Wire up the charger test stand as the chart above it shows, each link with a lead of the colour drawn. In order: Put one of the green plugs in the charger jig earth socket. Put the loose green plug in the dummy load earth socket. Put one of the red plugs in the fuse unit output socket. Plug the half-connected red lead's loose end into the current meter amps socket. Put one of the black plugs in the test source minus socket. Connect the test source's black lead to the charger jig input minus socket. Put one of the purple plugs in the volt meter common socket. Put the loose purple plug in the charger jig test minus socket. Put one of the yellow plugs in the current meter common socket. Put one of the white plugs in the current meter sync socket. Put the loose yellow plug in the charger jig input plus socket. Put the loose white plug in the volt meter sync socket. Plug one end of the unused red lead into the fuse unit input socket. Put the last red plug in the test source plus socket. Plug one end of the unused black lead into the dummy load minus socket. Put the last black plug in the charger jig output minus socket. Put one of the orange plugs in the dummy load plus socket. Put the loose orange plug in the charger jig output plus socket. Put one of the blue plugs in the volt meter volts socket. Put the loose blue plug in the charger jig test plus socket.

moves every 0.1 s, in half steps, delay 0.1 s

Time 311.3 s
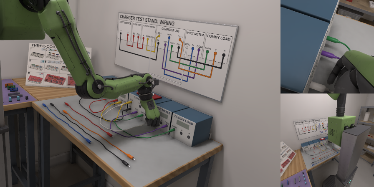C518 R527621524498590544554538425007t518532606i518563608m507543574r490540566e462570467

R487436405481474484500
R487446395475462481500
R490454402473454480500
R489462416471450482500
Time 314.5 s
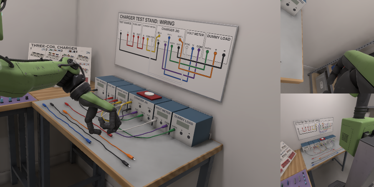C518 R484590419515594470598489515006t518532606i518562608m507543574r490540566e426534362

R498500502 B500500548
B500500559
B500500568
B500500574
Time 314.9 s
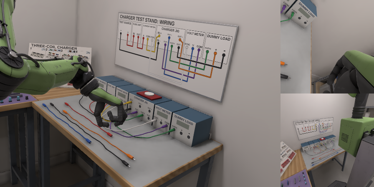C518 R488590437519594472595489528006t518532606i518562608m507543574r490540566e439534375

R503500505 B500500578
B500500579
B500500578
B500500573
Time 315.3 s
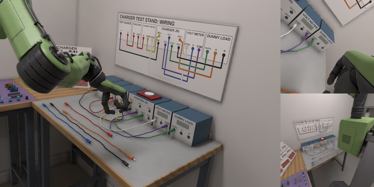C518 R489590467525594476587490549006t518532606i518562608m507543574r490540566e455535395

B500500565
B500500555
R500500498 B500500543
B500500530
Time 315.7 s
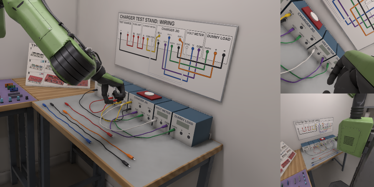C518 R484590491528594481577490563006t518532606i518562608m507543574r490540566e463535412

B500500515
R501500496
R501500496
hold
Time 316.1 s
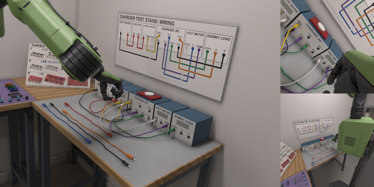C518 R483590495529594482574489566006t518532606i518562608m507543574r490540566e465534415

hold
hold
hold
R500508500e500510500
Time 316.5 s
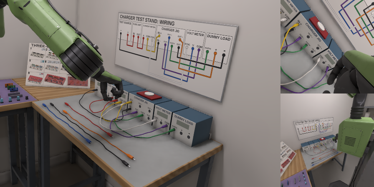C518 R483590495529594482574489566006t518532606i518562608m507543574r490540566e465534415

R500522500e500522500
R500536500e500538500
R500548500e496548499
R498558500e492556498
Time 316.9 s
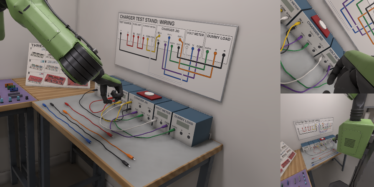C518 R483595495529594482574489566006t518532606i518562608m507543574r490540566e464540415

R498556502e494556499
R498552502e496552499
R500546500e500546500
R500548500e500546500
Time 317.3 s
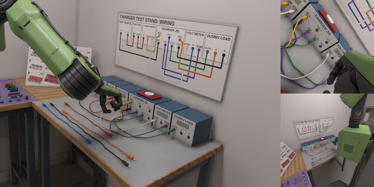C518 R483607495528594482574490566006t518532606i518562608m507543574r490540566e464551415

R498548500e498548500
R498548500e498550500
R498548500e498548500
R500548502e498548500
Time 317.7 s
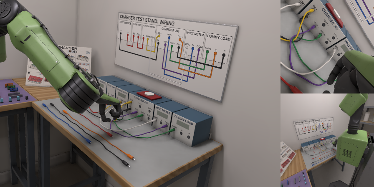C518 R483617495528594482574490566006t518532606i518562608m507543574r490540566e464561415

R500546500e500546500
R498538500e506540501
R498526500e506528501
hold
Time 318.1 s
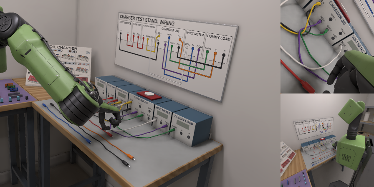C518 R483625495529594482574489566006t518532606i518562608m507543574r490540566e465569415

hold
R500500500
hold
hold
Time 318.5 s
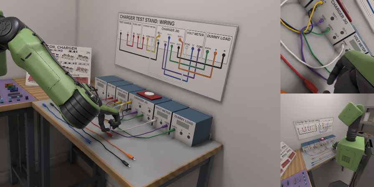C518 R483626495529594482574489566006t518532606i518562608m507543574r490540566e465569415

R496506507500500502500
R491512514499500504500
R487518522499498506500
R485520525499496506500
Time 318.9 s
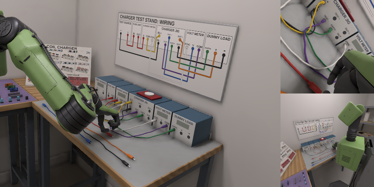C518 R481628498527595482574492566006t518532606i518562608m507543574r490540566e460577416

R485524525498496508500
R485526523498496508500
R489526516
R494522509501498504500
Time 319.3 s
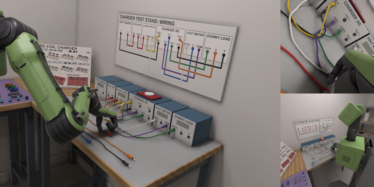C518 R478633502523596482573496569006t518532606i518562608m507543574r490540566e452587419

R498514502
hold
hold
hold
Rt500504500i500495500
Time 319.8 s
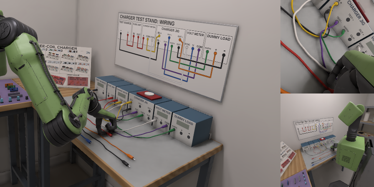C518 R478635503522596483573496569006t517532606i518563608m507543574r490540566e451588419

hold
hold
Ri500495500
hold
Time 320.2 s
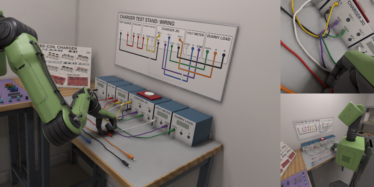C518 R478635503522596483572496569000t517536606i518558607m507543574r490540566e451588419

Rt500498501i500496501
Rt500496501i500496501
hold
Ri500496500
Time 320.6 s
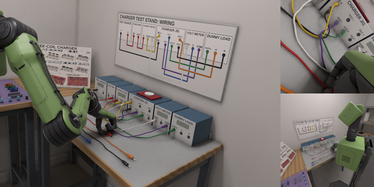C518 R478635503522596483572496569000t517534606i519553607m507543574r490540566e451588420

Ri501496500
Rt501502500i500499500
Rt501505498i500497498m500500497r500500498
Rt501509497i501495497r500500497
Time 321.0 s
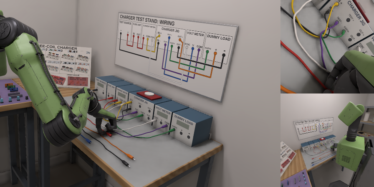C518 R478635503522596483572496569000t517535606i519551607m507543574r490540565e451588420

R502504498t501508497i501494497m500500497
R502494498m500500497r500500497
R500474498501502496500m500500497r500500497
R500454498502502492500m500500497
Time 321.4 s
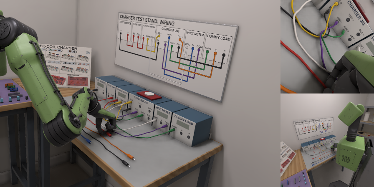C518 R478633503523596483573495568000t517536606i519551607m507544570r490540561e452587419

R500440500500502490500t501504498i501496498m500500497r500500497
R498448500500502492500t501503499i501497499m500500497
Rm500500497r500501498
R500494500m500501498
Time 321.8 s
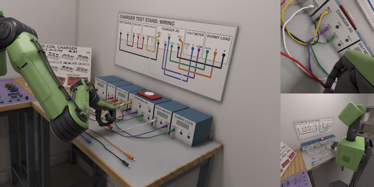C518 R478623502527595483573491568000t517536606i520551608m507544566r490541558e457583420

Rt500504498i500496498r500502499
hold
B500500503
B500500513
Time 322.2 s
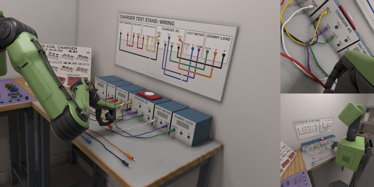C518 R478623503527595483573491568000t517536606i519551608m507544565r490543557e457584420

B500500527
R500498502 B500500542
R499498504 B500500555
B500500565
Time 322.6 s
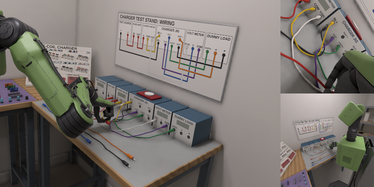C518 R472623515529595486566491575000t517536606i519551608m507544565r490543557e459584431

B500500572
R500500502 B500500577
B500500579
B500500578
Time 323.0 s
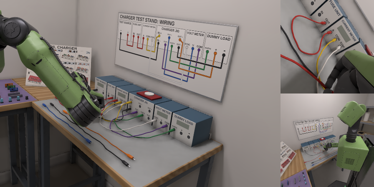C518 R456623539531595492548491587000t517536606i519551608m507544565r490543557e462584454

R498500500 B500500574
B500500568
B500500558
R500500498 B500500547
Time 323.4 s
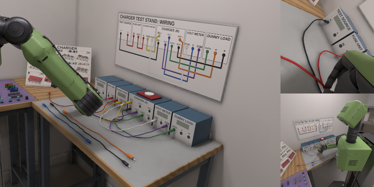C518 R438623557532595498530492595000t517536606i519551608m507544565r490543557e459584475

B500500534
B500500520
R502500498
hold
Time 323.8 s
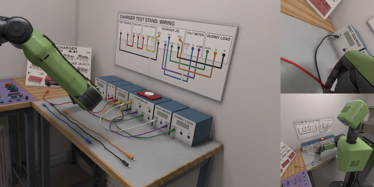C518 R431623562532595500524491597000t517536606i519551608m507544565r490543557e458584481

hold
hold
hold
R504496511495496493500
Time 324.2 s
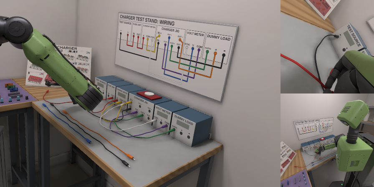C518 R431623562532595501524491597000t517536606i519551608m507544565r490543557e458584481

R511490525491492486500
R517488536484488478500
R522486541479486475500
R526486544473484472500t501505498
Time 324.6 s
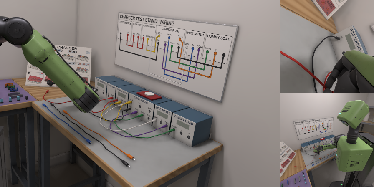C518 R435621568545589494516498599000t517536606i519551608m507544565r490543557e453589488

R526488544471484474500t501506497i501495497m500500499r500500499
R526494542466484477500t501507497i501494497
R524496540461482480500t501508496i501493496m500500498
R525502538457480483500
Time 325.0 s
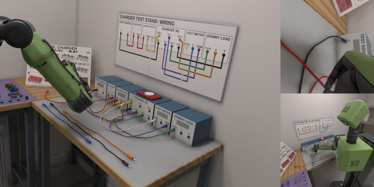C518 R440619576560577480506520598000t517536606i519551608m507544564r490543557e444594500

R525504536454480484500t501509496i502492495
R526508534451478488500
R524508532451476492500r500501499
R521508529448474495500
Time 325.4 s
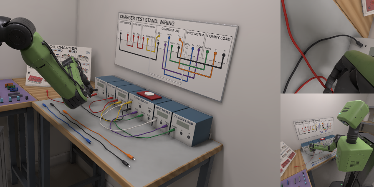C518 R446620583570563466494552585000t517536606i519551608m507544563r490543556e436595513

R521502529449474500500
R518500530450472504500
R518500530452470506500
R520506531455472511500
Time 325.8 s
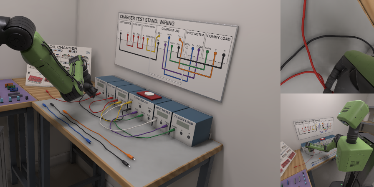C518 R450620589576551460479578559000t517536606i519551608m507544563r490544556e429591527

R522510531461478512500
R521516527471484512500
R520520523480492510500
R519518518490496508500
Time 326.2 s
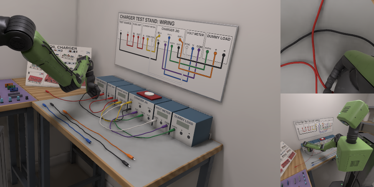C518 R455623594577548458466587537000t517536606i519551608m507544563r490544556e425584537

R515512515495498505500
R508506510t501507496i502493496
Rt501505498i501495498
Rt500504498i500496498m500500501r500499501
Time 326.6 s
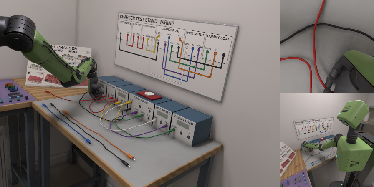C518 R457625596576549457464587534000t518536606i521551608m507544563r490544556e424581540

hold
R500500500m500500502r500499502
hold
hold
R498500498495498503500
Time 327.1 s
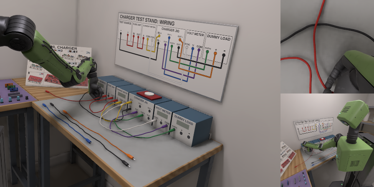C518 R457625596576549457464587534000t517536607i519551608m507544565r490542558e424581540

R498500498491496506500
R500500500491496506500
R502500502
R504500503
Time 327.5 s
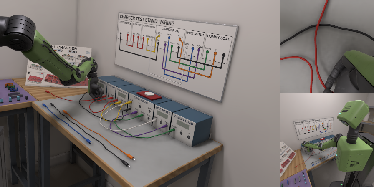C518 R457625596576549456460587529000t517536607i519551608m507544565r490542558e423579542

R507500506502500500500
R507498506
R505500505
R503500505
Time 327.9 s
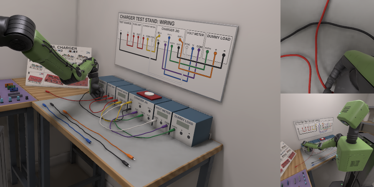C518 R458625597575549457460587529000t517536607i519551608m507544565r490542558e424578543

hold
hold
Rt501505498
R502500500500500500500i501495497
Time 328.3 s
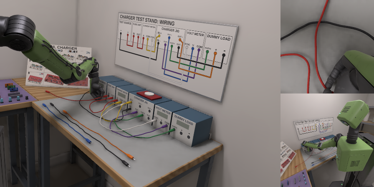C518 R458625597575549457460587530000t517536607i519551608m507544565r490542558e424578543

R505498505502496500500t501506497
R512498511502492500500t501507497i501494496m500500499r500500499
R514498513504490499500
R512500511505490497500t501508496i502493495
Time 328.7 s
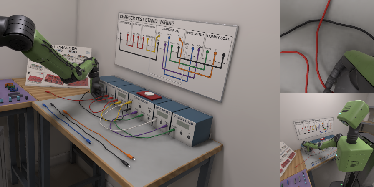C518 R459625599577550460459587529000t517536606i519551608m507544564r490542557e424578543

R512500511507490497500i502492495
R516498511507490497500t501509496
R519496516
R519496518504496501500
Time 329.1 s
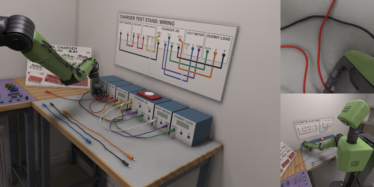C518 R461625600580549467459586529000t518536606i519551608m507544564r490542557e425580541

R520494521504498501500
R521494519m499501499r499501499
R521494519
hold
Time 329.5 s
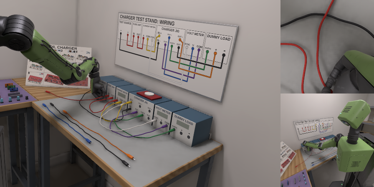C518 R461625600580550467458586529000t521537606i519553608m506545563r489543556e425578542

R512496513
R505498505502500498500
R504500503
R504500503
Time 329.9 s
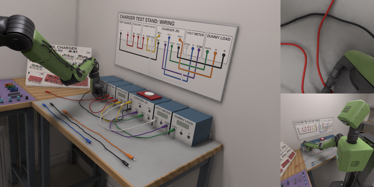C518 R461625600581549468459586529000t521537606i519553609m506545563r489543556e425580541

hold
hold
R502502500500500500500
hold
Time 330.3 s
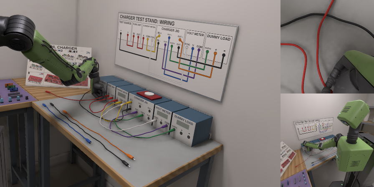C518 R461625600581549468459586529000t520537606i519552609m506545563r489543556e425580541

hold
R502500502
R500500500
hold
hold
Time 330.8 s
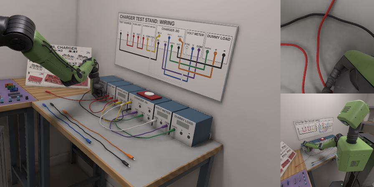C518 R461625600581549468459587529000t520537606i519552609m506545563r489543556e425580541

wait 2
Rt499507497i502492495
Rt498503498i501498497m500500502r501498504
Rt498497500i499506499m500499508r501498507
Rt498495500i497510499m500498511r501497510
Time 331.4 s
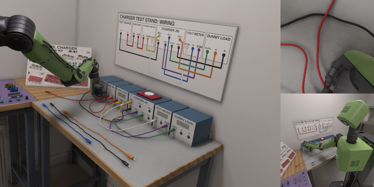C518 R461625600581549468459587529000t520537606i520554608m506545565r490541559e425580541

Rt498494501i498510500
Ri499505500m500500502
R500500500t499499500m500500501
hold
R489490502
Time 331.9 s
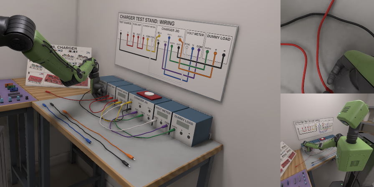C518 R461625600581549468459587529007t517531606i518563608m506543573r490540566e425580541

R467468503504502501500
R449456500512512500500
R445462489524524495500
R452478478532536492500
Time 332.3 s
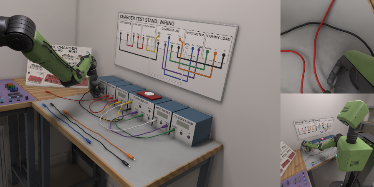C518 R454619600579551466461585536006t517532606i518563608m506543574r490540566e424583539

R458494477538540494500
R465504481542542496500
R467508483543542499500
R469506483543540501500
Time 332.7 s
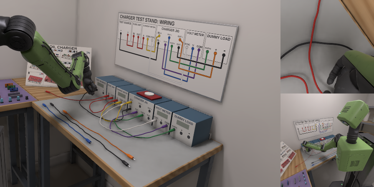C518 R445618596571558461479571567006t517532606i518563608m506543574r490540566e426590531

R469502481544540503500
R469500481544538505500
R469496481545538509500
R470494479545538511500
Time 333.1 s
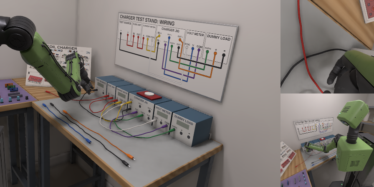C518 R439619592559572463499546589006t517532606i518563608m506543574r490540566e429595521

R470494477544538513500
R469496473541536517500
R469498471541536519500
R470500469538536522500
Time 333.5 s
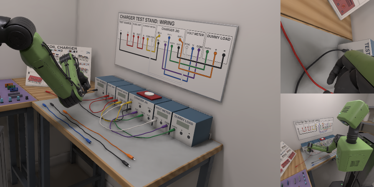C518 R432619588542587475520518596006t517532606i518563608m506543574r490540566e433597511

R470504469536536524500
R472508468533536527500
R472512466533536529500
R475516464530536531500
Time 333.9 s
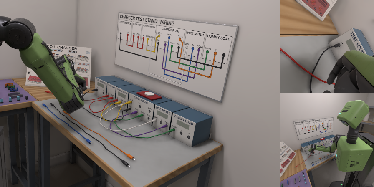C518 R425620582522597491542499591006t517532606i518563608m506543574r490540566e437599501

R477518463526536532500
R479518463522534531500
R480518467519532528500
R486516470515528526500
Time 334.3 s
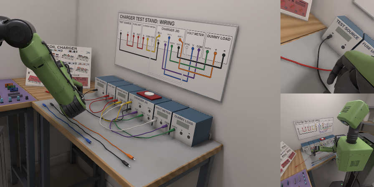C518 R420624575500600506564495577006t517532606i518563608m506543574r490540566e441599490

R489514475512524521500
R493510482509516514500
R496506491505508507500
hold
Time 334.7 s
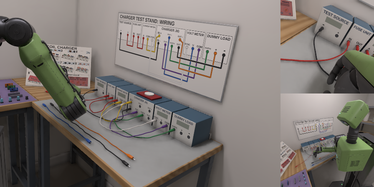C518 R417626571488598515575498566006t517532606i518563608m506543574r490540566e443598485

hold
hold
B500500504
B500500516
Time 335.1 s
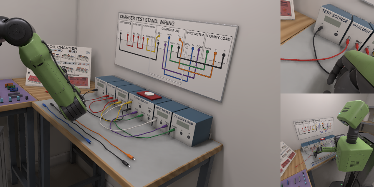C518 R417626571488598515575499566006t517532606i518563608m506543574r490540566e442598485

B500500535
R497500504 B500500553
R495500503 B500500563
B500500565
